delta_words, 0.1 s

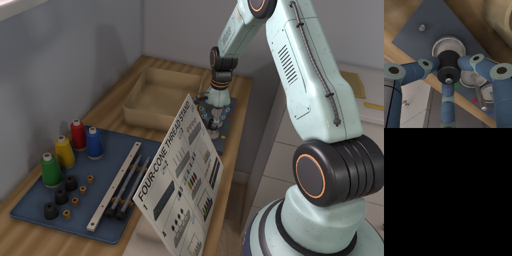R 147 664 903, 2 100 0, -3 0 100, 27, tips 0 -21 146, 19 11 146, -19 11 146. Base. Camera 751, 6 61 79, 99 -10 0

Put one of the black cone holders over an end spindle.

R down 20 tipaway 0 close 15t500510496i487493494m513492494 B500500500
